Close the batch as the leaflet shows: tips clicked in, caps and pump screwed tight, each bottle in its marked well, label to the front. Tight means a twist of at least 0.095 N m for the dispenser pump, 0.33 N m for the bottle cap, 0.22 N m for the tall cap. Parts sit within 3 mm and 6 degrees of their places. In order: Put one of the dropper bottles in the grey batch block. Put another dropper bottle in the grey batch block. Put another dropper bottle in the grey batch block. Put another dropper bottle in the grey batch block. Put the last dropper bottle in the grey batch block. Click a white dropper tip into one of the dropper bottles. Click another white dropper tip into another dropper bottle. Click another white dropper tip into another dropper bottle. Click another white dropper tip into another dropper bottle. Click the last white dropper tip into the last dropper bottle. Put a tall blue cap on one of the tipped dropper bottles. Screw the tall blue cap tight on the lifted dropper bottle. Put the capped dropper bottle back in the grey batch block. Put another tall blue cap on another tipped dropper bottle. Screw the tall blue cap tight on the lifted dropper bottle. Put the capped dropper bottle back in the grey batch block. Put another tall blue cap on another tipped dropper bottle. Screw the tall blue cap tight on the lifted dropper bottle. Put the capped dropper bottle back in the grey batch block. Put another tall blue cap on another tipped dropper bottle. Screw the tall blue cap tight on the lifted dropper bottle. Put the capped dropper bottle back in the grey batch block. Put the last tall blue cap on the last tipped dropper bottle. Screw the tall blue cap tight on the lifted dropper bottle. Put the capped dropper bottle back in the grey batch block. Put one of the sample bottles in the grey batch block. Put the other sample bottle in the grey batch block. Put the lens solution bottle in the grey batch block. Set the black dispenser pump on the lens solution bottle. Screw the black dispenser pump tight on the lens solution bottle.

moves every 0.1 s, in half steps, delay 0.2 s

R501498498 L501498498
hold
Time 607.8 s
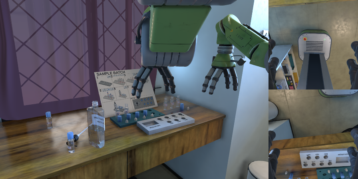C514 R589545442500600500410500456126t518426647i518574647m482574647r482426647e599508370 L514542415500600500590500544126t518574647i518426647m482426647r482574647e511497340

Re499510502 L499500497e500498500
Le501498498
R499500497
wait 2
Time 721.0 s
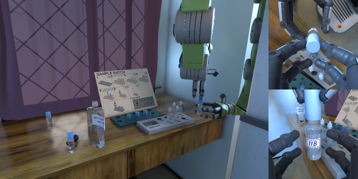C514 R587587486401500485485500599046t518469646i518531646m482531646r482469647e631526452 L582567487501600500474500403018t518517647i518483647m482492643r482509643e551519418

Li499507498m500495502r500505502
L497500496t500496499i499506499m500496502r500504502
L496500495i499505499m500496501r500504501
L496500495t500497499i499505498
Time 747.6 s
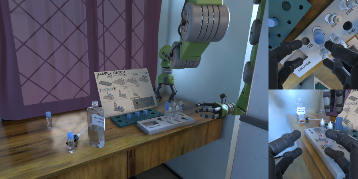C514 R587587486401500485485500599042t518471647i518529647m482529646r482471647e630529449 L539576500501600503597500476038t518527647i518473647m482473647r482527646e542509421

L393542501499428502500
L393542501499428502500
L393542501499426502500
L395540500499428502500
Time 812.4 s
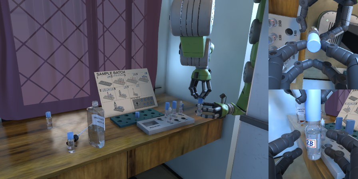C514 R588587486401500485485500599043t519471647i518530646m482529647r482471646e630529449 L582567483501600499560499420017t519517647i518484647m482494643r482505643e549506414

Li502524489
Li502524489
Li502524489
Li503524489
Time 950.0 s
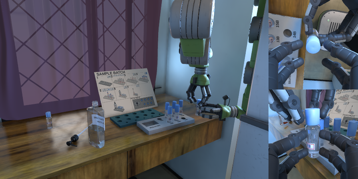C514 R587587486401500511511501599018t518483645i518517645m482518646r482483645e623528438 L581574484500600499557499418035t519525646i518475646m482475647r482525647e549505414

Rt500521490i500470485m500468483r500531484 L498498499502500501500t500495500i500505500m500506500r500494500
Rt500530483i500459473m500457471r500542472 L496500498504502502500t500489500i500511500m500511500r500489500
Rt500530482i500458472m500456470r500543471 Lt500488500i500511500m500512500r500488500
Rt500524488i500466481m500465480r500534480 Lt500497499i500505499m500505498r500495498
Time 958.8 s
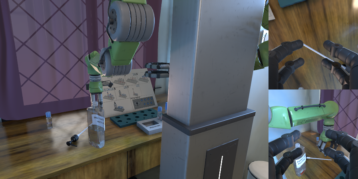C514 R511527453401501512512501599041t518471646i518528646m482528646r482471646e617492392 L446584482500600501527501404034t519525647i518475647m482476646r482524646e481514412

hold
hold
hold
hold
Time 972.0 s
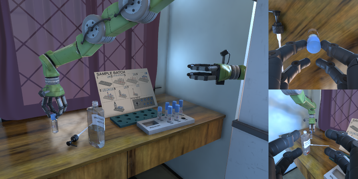C514 R557527443401501511511501599041t518471646i518528646m482528646r482471646e664492383 L403583457501600500402501521021t519519647i518482647m482488646r482513646e466487424

hold
hold
Li500502500
hold
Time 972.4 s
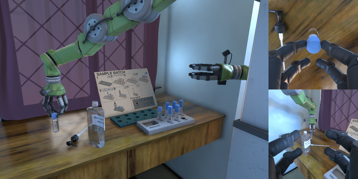C514 R559527443401500511511501599041t518471646i518528646m482528646r482471646e664492383 L404582456500600500402500521021t519519647i518482647m482488646r482513646e466487424

hold
hold
hold
hold
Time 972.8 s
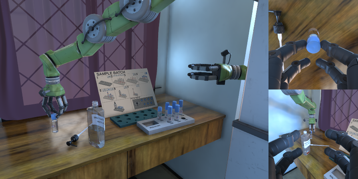C514 R558527443401500511511501599041t518471646i518528646m482528646r482471646e664492383 L403582457500600500402500521021t519519647i518482647m482488646r482513646e466487424

hold
hold
hold
hold
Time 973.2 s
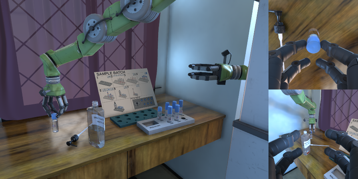C514 R558527443401500511511501599041t518471646i518528646m482528646r482471646e664492383 L404582456500600500402500521021t519519647i518482647m482488646r482513646e466487424

R495518488503492499500t500498500i500502500m500502500r500498500 L521494502500490500500e533548490
R486538479506482501500i500503500e510542535 L538490505500480500500e558576481
R482552474508476502500e491554529 L555488503500472500500e566574479
R479564471509470500500e456564517 L578480508500458500500e578562478
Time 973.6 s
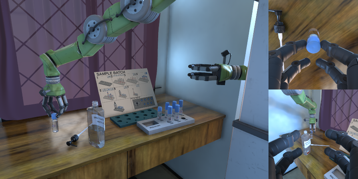C514 R557528442400500509509500600041t518471646i518529646m482529646r482471646e664493384 L404582457500600500402500519021t519519647i518482647m482488646r482513646e468491424

R475580466513464498500e449570531 L603476512500444500500
R470594463514456499500e450578555 L619474512500434500500
R471602466514450499500e445580573 L622472514499430497500
R474606477514450496500e431576577 L624472515499430497500
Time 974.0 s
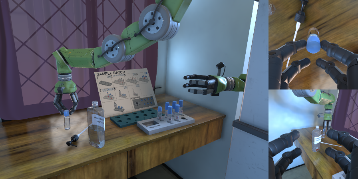C514 R553542436401499489489493599046t518470646i518531646m482530646r482469646e658506390 L419578459499600500401499490021t519518647i518482647m482488646r482513646e486506419

R479606489513450493500 L621474516499430497500
R485600508513454493500 L621474516500430496500
R491592525511458492500 L620474513500432496500
R501580544507468490500 L622474514500432496500
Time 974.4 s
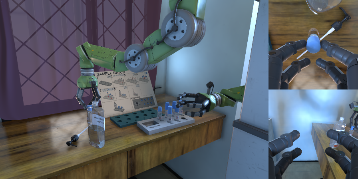C514 R547563430410503456456484589046t518470646i518531646m482530646r482469646e645521406 L444572462498600500417499444021t519518647i518482647m482488646r482513646e505512413

R510570562506476489500 L622474514499430497500
R522556578503486490500 L622476514499430497500
R529544589499496493500 L622480514499430497500
R542532595495508493500 L625482513500430496500
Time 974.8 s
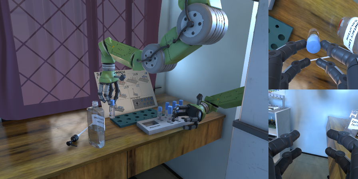C514 R547581438423509437436482575046t518470646i518531646m482530646r482469646e628530424 L469567465499600500454500411021t519518647i518482647m482488646r482513646e519511406

R551522598494516494500 L625484513502430496500
R560514594491524495500 L623486512501430498500
R568508589490532497500 L623488512499430497500e519488481
R572502577489536499500 L625490513499432497500
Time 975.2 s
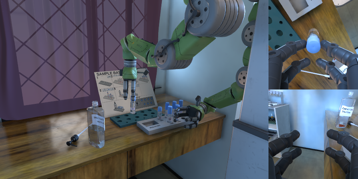C514 R555588458421509439439487578046t518470646i518531646m482530646r482469646e619532439 L494563469499600500502500400021t519518647i518482647m482488646r482513646e528507399

R573498567488536501500 L624494515499432497500
R572494557489536503500 L624494515500430496500e508494502
R569494549491536504500 L625494513502430496500e509500509
R562494536491532504500 L623494512501430498500e512502516
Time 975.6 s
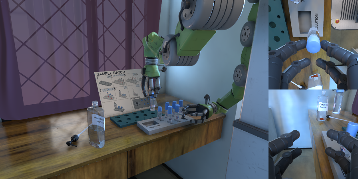C514 R569589475409505459459494591046t518470646i518531646m482530646r482469646e620532447 L519561472499600499549500413021t519518647i518482647m482488646r482513646e532504396

R554492527491528504500e511502497 L623494512501430498500
R534494514495518502500e503506490 L623496512499430497500
L623498512499430497500
L619510515501430498500
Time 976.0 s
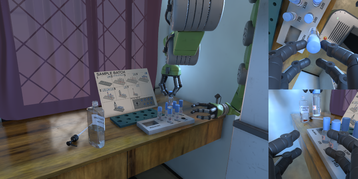C514 R582588485402500481481500598046t518470646i518531646m482530646r482469646e624531449 L545560476499600500585501448021t519518647i518482647m482488646r482513646e534503400

L611532513501434498500
L592546511502450496500
R501498498 L571550507502468496500
L554546504
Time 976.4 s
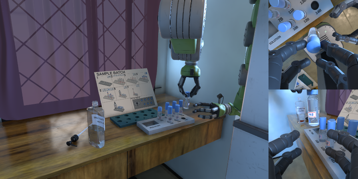C514 R584588486401500484484500599046t518470646i518531646m482530646r482469646e623531447 L569563479499600499600501494021t519518647i518482647m482488646r482513646e540501408

L542538502
L525522500
L508508498
hold
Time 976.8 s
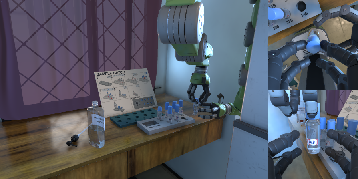C514 R584588486401500484484500599046t518470646i518531646m482530646r482469646e623531447 L581573481500600499600500508021t519518647i518482647m482488646r482513646e545502414

hold
hold
hold
hold
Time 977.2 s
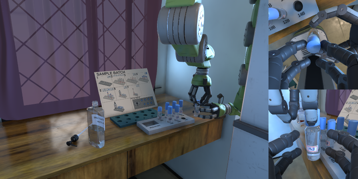C514 R584588486401500484484500599046t518470646i518531646m482530646r482469646e623531447 L582574481500600500600500508021t519518647i518482647m482488646r482513646e545503414

hold
L497498496
hold
L499498497500498500500
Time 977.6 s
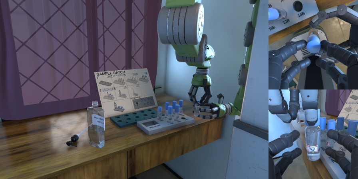C514 R584588486401500484484500599046t518470646i518531646m482530646r482469646e624531447 L583574481501600500600500508021t519518647i518482647m482488646r482513646e545503414

hold
L499500497
hold
hold
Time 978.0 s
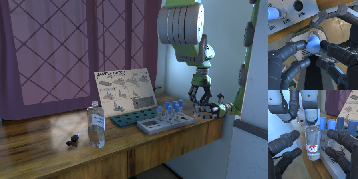C514 R584587486401500484484500599046t518470646i518531646m482530646r482469646e624531447 L582574481501600500600500509021t519518647i518482647m482488646r482513646e545503414

hold
hold
hold
Rt500504500i500495500m500496500r500505500 Lt500491496i500513495m500510496r500490496
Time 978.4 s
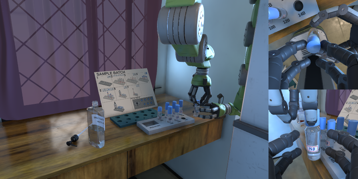C514 R584588486401500484484500599046t518470646i518531646m482530646r482469646e623531447 L582574481500600500600500509021t519518647i518482647m482488646r482513646e545503414

Rt500510500i500490500m500490500r500510500 Lt500480491i500530486m500526487r500474487
Rt500511500i500488500m500489500r500512500 Lt500469482i500544471m500538473r500462474
Rt500511500i500488500m500489500r500512500 Lt500466479i500547466m500537471r500463471
Rt500505500i500495500m500495500r500504500 L499498497m500536472r500464472
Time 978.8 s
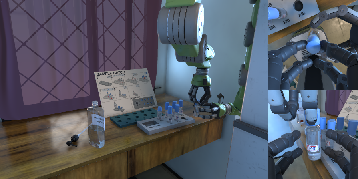C514 R584588486401500484484500599038t518473646i518528646m482527646r482473646e623531447 L582574481500600500600500509018t519517646i518483647m482494643r482506643e545503414

Rt500508497i500488496m500487496r500512496 Lt499467481i500546468m500535474r500465474
Rt500521489i500469484m500469484r500531484 Lt499467480i500547466m500536472r500464472
Rt500533481i500455470m500455470r500545470
Rt500533481i500455470m500455470r500545469
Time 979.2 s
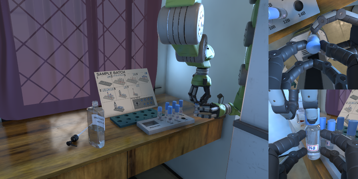C514 R584588486401500484484500599022t518481647i518520647m482520647r482481647e624531447 L582574481500600500600500509016t519516645i518484646m482495642r482505642e545503414

Rt500532481m500456471
Ri500457471r500544470
hold
hold
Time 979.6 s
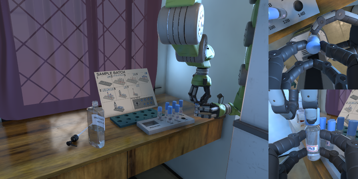C514 R584588486401500484484500599019t518483645i518517645m482518645r482483645e623531447 L582574481501600500600500509016t518516645i518484646m482495642r482505642e545503414

L492498498502542501500t501464477i500550461m500539467r500461468
L487498500502578501500t501462475i500552458m500541465r500459465
L489498499500562500500t500462475i500552457m500541464r500459464
R499500497 L495498497500526500500
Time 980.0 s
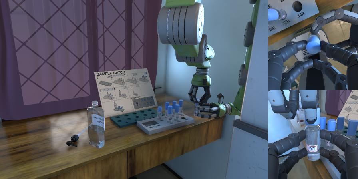C514 R584587486401500484484500599019t518483645i518518645m482518645r482483645e623531447 L582574481500600500600500498016t518516645i518484646m482495642r482504642e545503413

hold
hold
L493498501500544500500
L488498505500590500500
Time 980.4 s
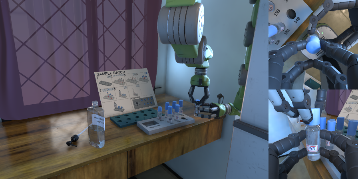C514 R584588486401500484484500599019t518483645i518518645m482518645r482483645e623531447 L581574481500600500595500470016t519516645i518484646m482495642r482504642e545504413

L486498509500612500500
L488498509500614500500
L490498510500614500500
L494498511501614498500
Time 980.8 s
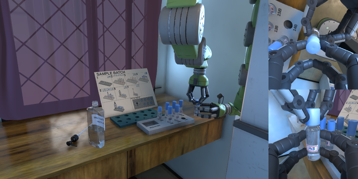C514 R584588486401500484484500599019t518483645i518518645m482518645r482483645e624531447 L579574482500600499568500427016t519516645i518484646m482495642r482504642e544506414

L498498512501614498500
L501498512500614500500
L503498511500614500500
L508498511500614500500e507514513
